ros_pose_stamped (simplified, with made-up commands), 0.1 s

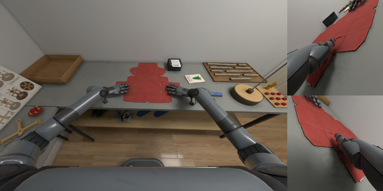R 603 -254 750, 19 19 -96, 70 66 27, 26, tips 59 103 74, 33 140 101, 6 153 101, -22 144 97. L 615 191 751, 18 -19 -97, -66 70 -26, 27, tips 58 -103 74, 33 -140 100, 6 -153 101, -22 -144 97. Base. Head 0 52. Camera 126 0 1369, 62 0 -78, 0 -100 0
right_pose: {position: {x: 0.6030, y: -0.2542, z: 0.7501}, orientation: {x: 0.391, y: 0.910, z: 0.125, w: 0.050}}
right_gripper: {position: 0.0265}
right_thumb: {thumb_x: 0.0587, thumb_y: 0.1032, thumb_z: 0.0738}
right_index: {index_x: 0.0329, index_y: 0.1396, index_z: 0.1005}
right_middle: {middle_x: 0.0056, middle_y: 0.1527, middle_z: 0.1013}
right_ring: {ring_x: -0.0219, ring_y: 0.1443, ring_z: 0.0969}
left_pose: {position: {x: 0.6149, y: 0.1910, z: 0.7509}, orientation: {x: -0.367, y: 0.921, z: -0.121, w: 0.049}}
left_gripper: {position: 0.0270}
left_thumb: {thumb_x: 0.0578, thumb_y: -0.1030, thumb_z: 0.0740}
left_index: {index_x: 0.0329, index_y: -0.1399, index_z: 0.1002}
left_middle: {middle_x: 0.0056, middle_y: -0.1530, middle_z: 0.1015}
left_ring: {ring_x: -0.0219, ring_y: -0.1441, ring_z: 0.0970}
base: {forward: 0.0000, left: 0.0000, turn_left: 0.000}
head: {pan: 0.000, tilt: 0.899}

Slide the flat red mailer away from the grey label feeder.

right_pose: {position: {x: 0.6025, y: -0.2555, z: 0.7369}, orientation: {x: 0.392, y: 0.910, z: 0.125, w: 0.052}}
right_gripper: {position: 0.0264}
right_thumb: {thumb_x: 0.0586, thumb_y: 0.1030, thumb_z: 0.0739}
right_index: {index_x: 0.0329, index_y: 0.1424, index_z: 0.0967}
right_middle: {middle_x: 0.0056, middle_y: 0.1523, middle_z: 0.1017}
right_ring: {ring_x: -0.0221, ring_y: 0.1444, ring_z: 0.0968}
left_pose: {position: {x: 0.6153, y: 0.1906, z: 0.7379}, orientation: {x: -0.367, y: 0.921, z: -0.121, w: 0.050}}
left_gripper: {position: 0.0272}
left_thumb: {thumb_x: 0.0574, thumb_y: -0.1028, thumb_z: 0.0740}
left_index: {index_x: 0.0330, index_y: -0.1431, index_z: 0.0960}
left_middle: {middle_x: 0.0056, middle_y: -0.1523, middle_z: 0.1018}
left_ring: {ring_x: -0.0221, ring_y: -0.1442, ring_z: 0.0969}
head: {pan: -0.001, tilt: 0.897}
